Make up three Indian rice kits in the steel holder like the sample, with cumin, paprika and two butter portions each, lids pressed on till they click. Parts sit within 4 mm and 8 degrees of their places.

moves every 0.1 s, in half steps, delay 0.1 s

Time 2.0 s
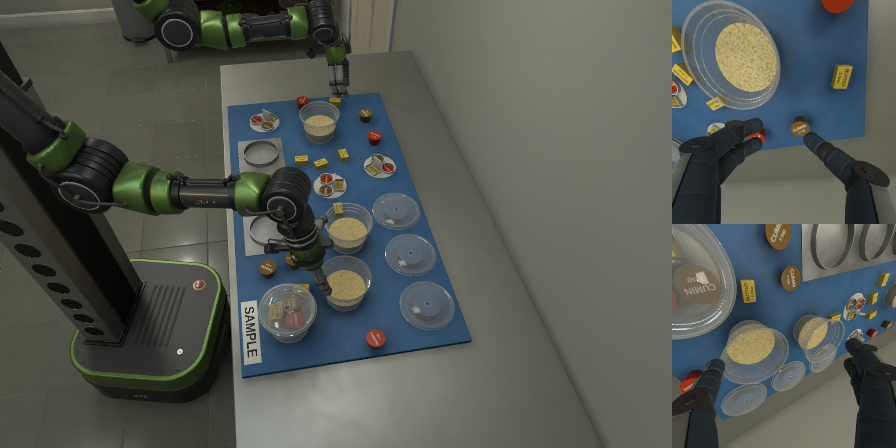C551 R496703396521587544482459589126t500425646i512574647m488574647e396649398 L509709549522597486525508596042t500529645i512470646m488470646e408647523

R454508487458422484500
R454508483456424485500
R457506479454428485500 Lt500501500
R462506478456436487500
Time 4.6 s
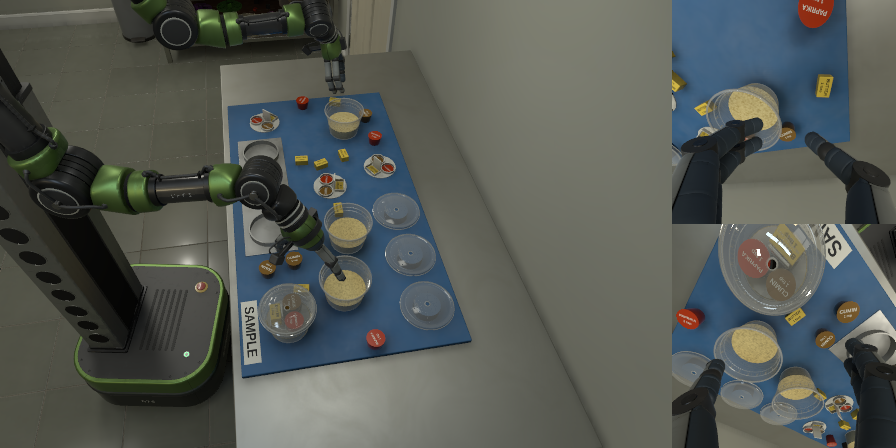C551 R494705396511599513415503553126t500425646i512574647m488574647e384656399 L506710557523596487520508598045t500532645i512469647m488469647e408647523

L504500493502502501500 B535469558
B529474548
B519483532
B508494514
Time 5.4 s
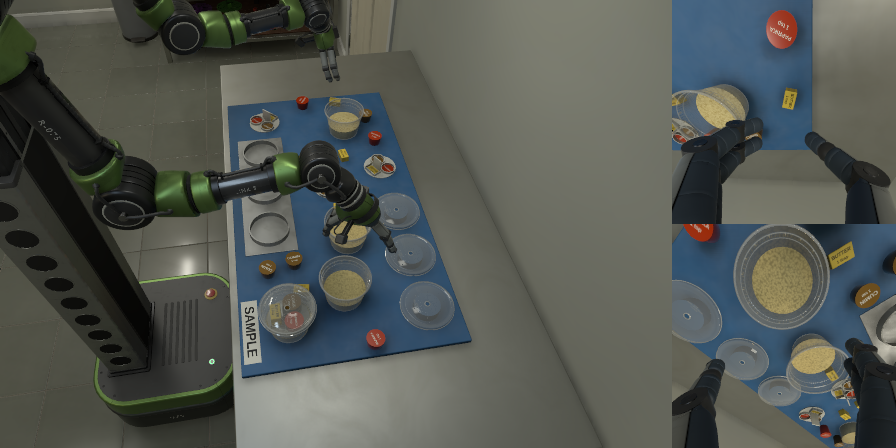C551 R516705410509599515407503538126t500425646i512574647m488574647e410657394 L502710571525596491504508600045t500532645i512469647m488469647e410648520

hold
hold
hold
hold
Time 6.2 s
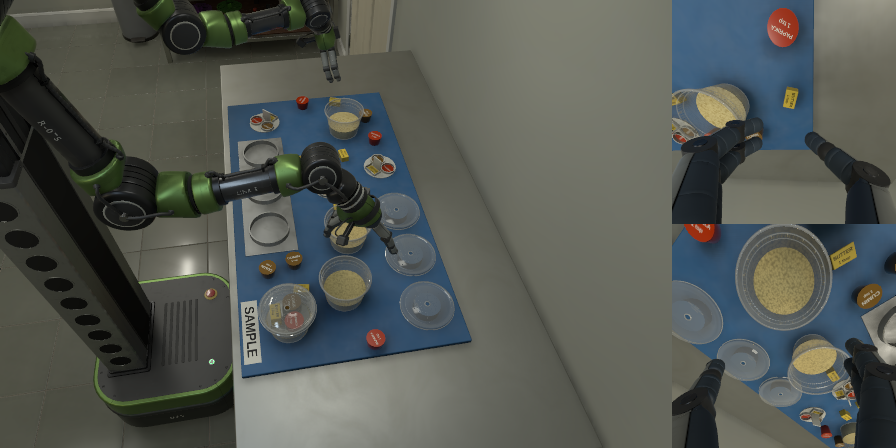C551 R517706409509598515408502538126t500425646i512574647m488574647e411657394 L503710570525597492504508600045t500532645i512469647m488469647e410648520

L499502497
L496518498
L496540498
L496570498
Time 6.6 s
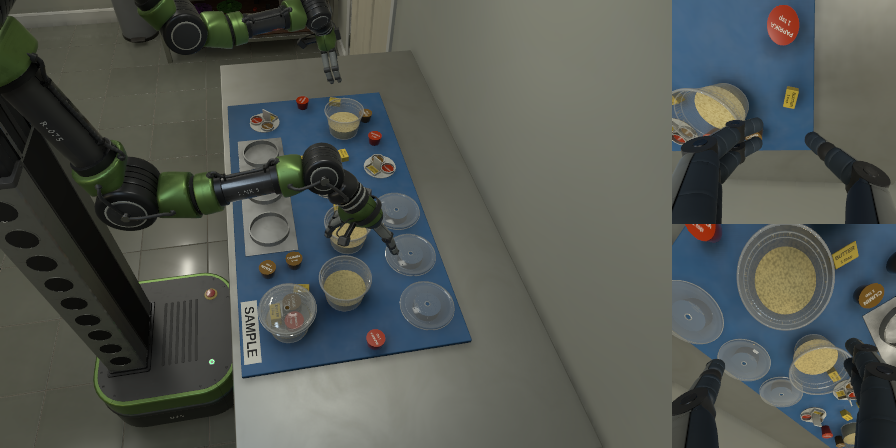C551 R518706409508599515408502538126t500425646i512574647m488574647e411657394 L503712570525597492505507600045t500532645i512469647m488469647e410647520

L497588496
L497580496
L499558497
L499532497
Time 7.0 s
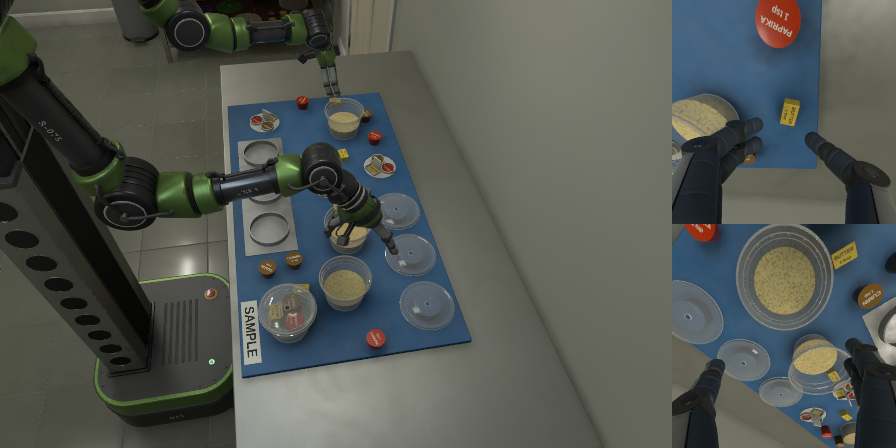C551 R518706409508599515408502538126t500425646i512574647m488574647e411657394 L503724570524597491504508600045t500532645i512469647m488469647e413646521

L496518498
hold
hold
hold
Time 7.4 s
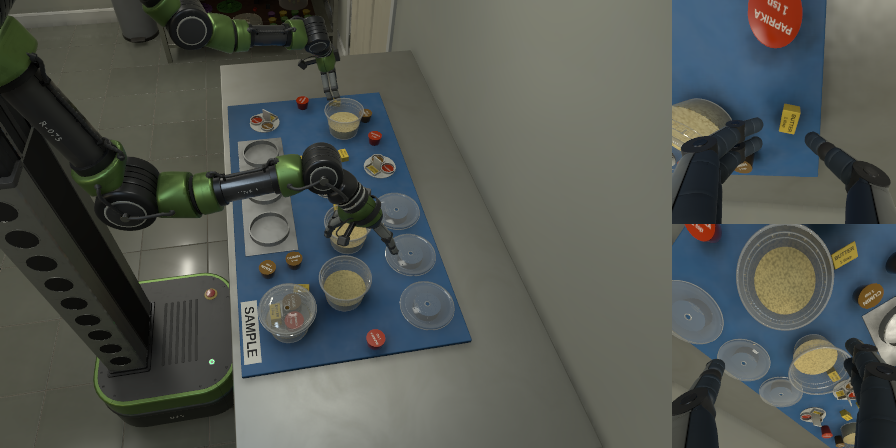C551 R518706409508599515408502538126t500425646i512574647m488574647e411657394 L503728570525597492505508600045t500532645i512469647m488469647e414645521

hold
L498490499497490501500
L498480499496478503500
L498472499494456504500
L499472497491438505500
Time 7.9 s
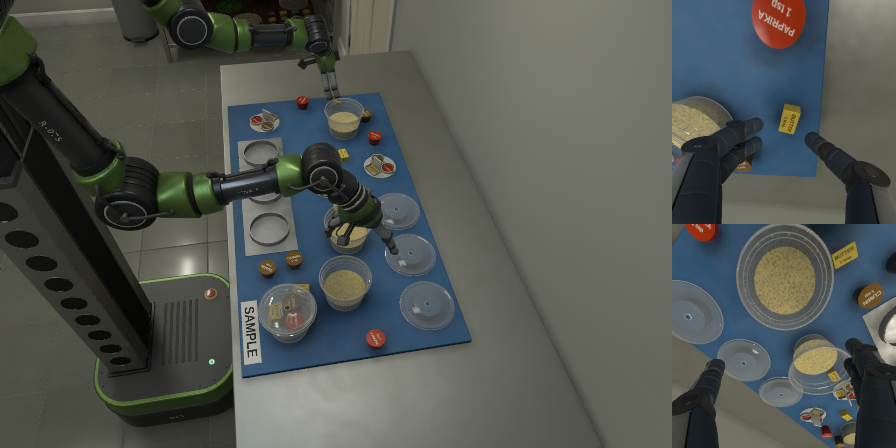C551 R518706409508599515408502538126t500425646i512574647m488574647e411657394 L503727570525597492500509600045t500532645i512469647m488469647e414645521

L501476498489424504500
L498480499489418504500
L498482499488416501500
L497484501488416501500
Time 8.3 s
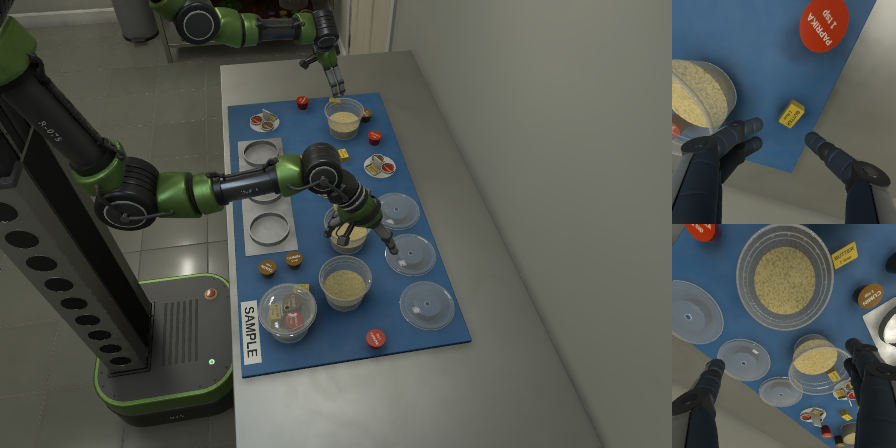C551 R518706409508598515408502538126t500425646i512574647m488574647e411657394 L503723570525597496463514592045t500532645i512469647m488469647e420641522

L498488499487416498500
L498488499488414497500
L496490498487414494500
L496490500488414492500
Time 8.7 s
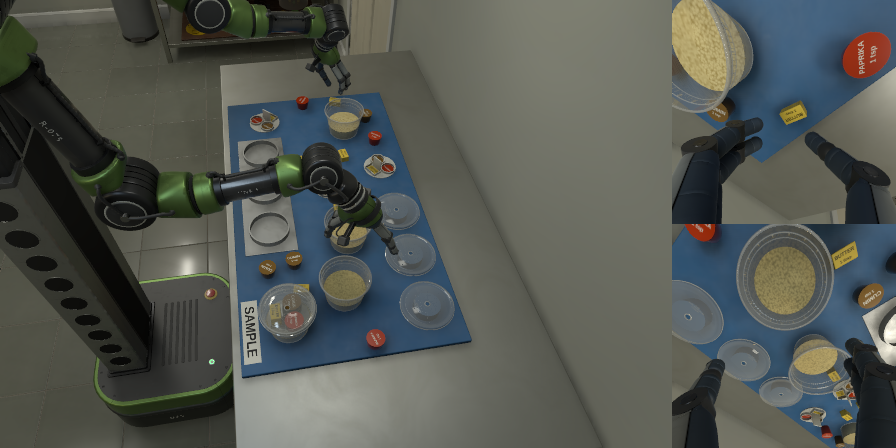C551 R518706409508599515408502538126t500425646i512574647m488574647e411657394 L503722570527596502426519564045t500532645i512469647m488469647e426636525

L496490500486416491500
L496492500486416491500
L498492499485416490500
L496494498485416490500
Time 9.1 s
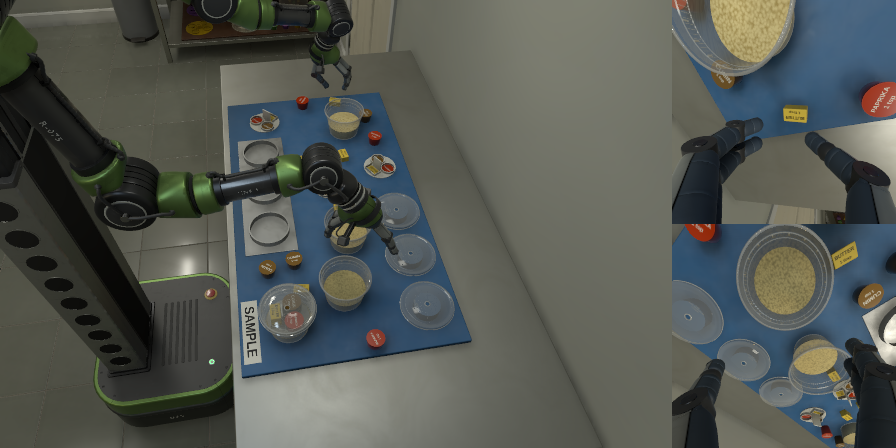C551 R518706409508599515408502538126t500425646i512574647m488574647e411657394 L503720570529595508406527521045t500532645i512469647m488469647e430631528

L498492499483416490500
L496494498483416490500
L496494498483416490500
L496496498483416490500
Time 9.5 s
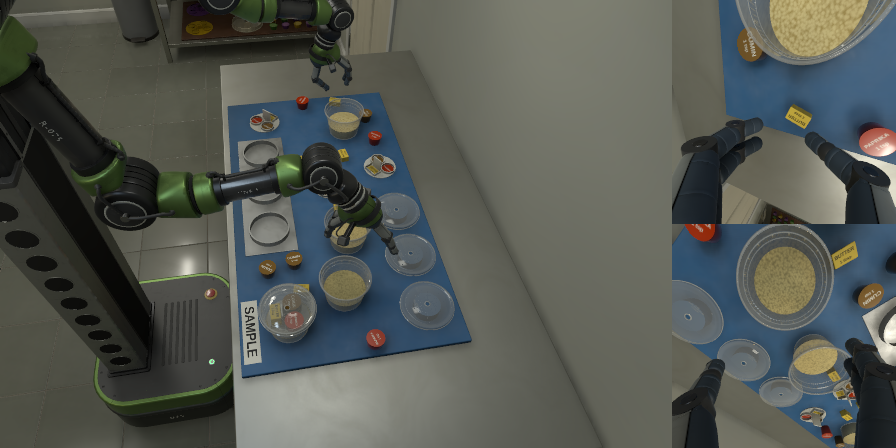C551 R518706409508599515408502538126t500425646i512574647m488574647e411657394 L504720570529595514409532474045t500532645i512469647m488469647e432628531

L498494499483416490500
L497496501482416491500
L498496499482416491500
L498498499482416491500
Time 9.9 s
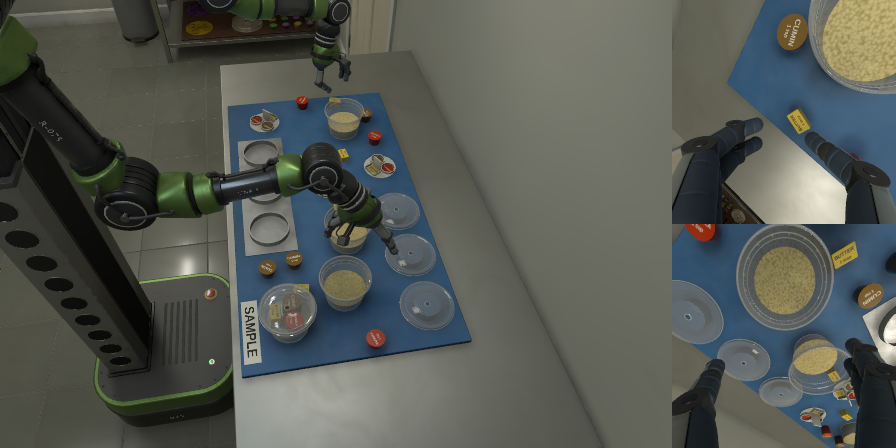C551 R518706409508599515408502538126t500425646i512574647m488574647e411657394 L504720571527595518433532433045t500532645i512469647m488469647e430629533

L498498499484416492500
L496498498484416492500
L498498499486416493500
L496500498486416493500
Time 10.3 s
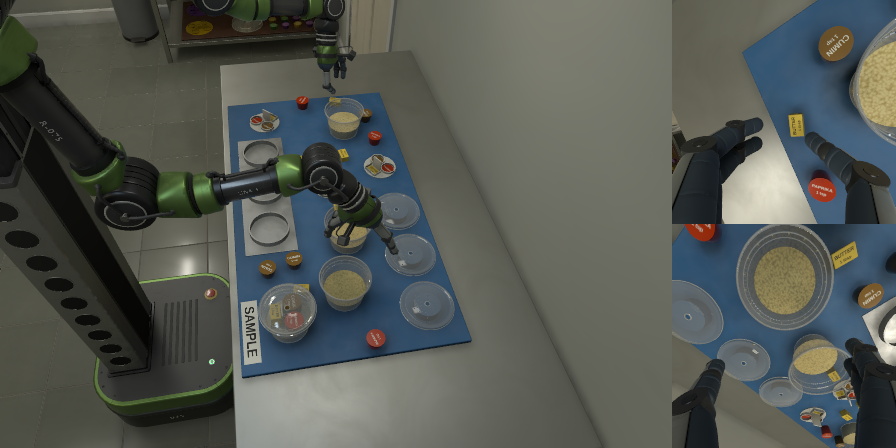C551 R518706409508599515408502538126t500425646i512574647m488574647e411657394 L504720571522595521473526407045t500532645i512469647m488469647e427631534

L498500499487416494500
L498502499488414492500
L501502498490414493500
L499506497493414492500
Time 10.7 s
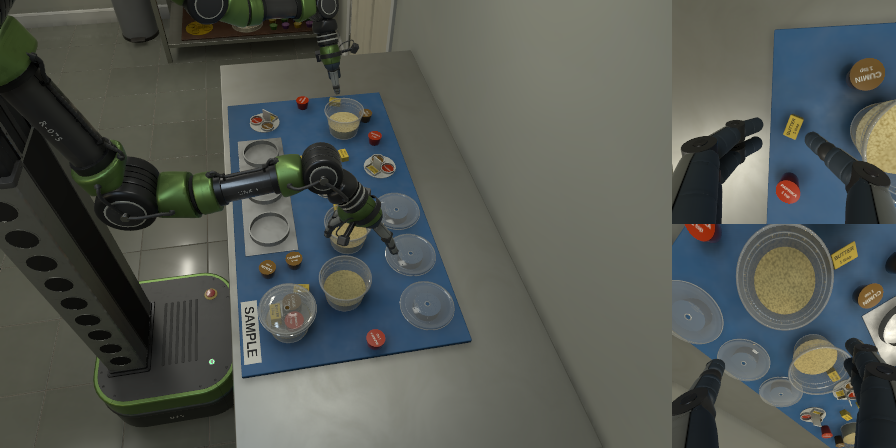C551 R518706409508599515408502538126t500425646i512574647m488574647e411657394 L504720571514596522519519404045t500532645i512469647m488469647e422636532

L499506497494414493500
L499508497495416491500
L498510499496416489500
L500512500499418488500
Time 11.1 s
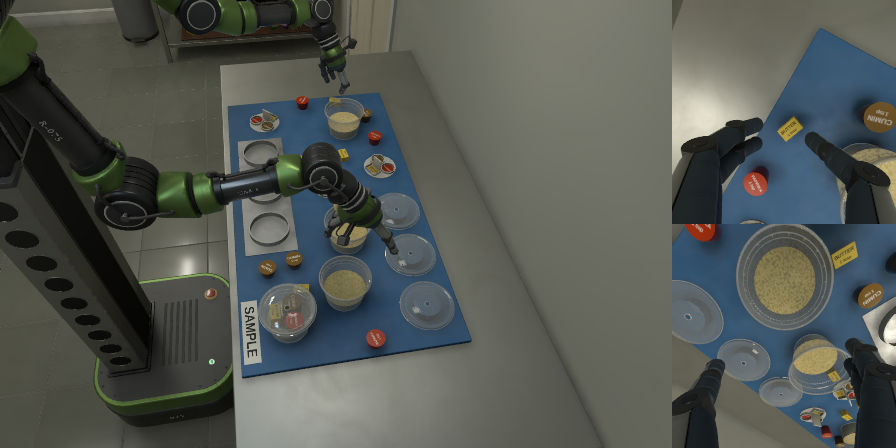C551 R518706409508599515408502538126t500425646i512574647m488574647e411657394 L504721571507597524562514423045t500532645i512469647m488469647e417641529

L501516498502426487500
L501518498503438488500
L499522497502458492500
L498522499503476495500
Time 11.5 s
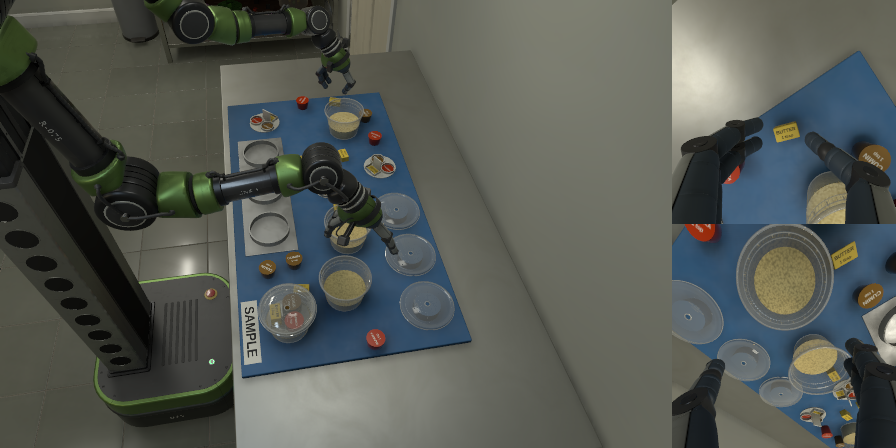C551 R518706409508599515408502538126t500425646i512574647m488574647e411657394 L504724571502597525589510456045t500532645i512469647m488469647e414644525

L496518498
L496512498501496498500
hold
L498502499
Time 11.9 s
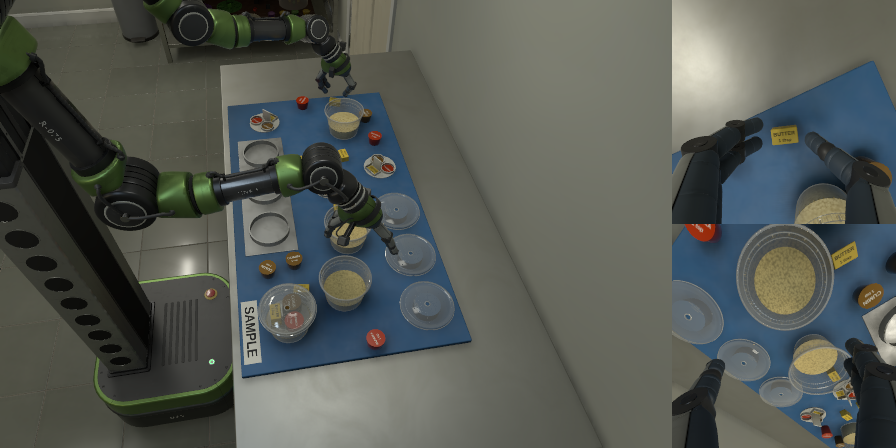C551 R518706409508599515408502538126t500425646i512574647m488574647e411657394 L504727571502596526594508466045t500532645i512469647m488469647e414644524

hold
hold
hold
Rt500504500i500496500m500496500 L497512496
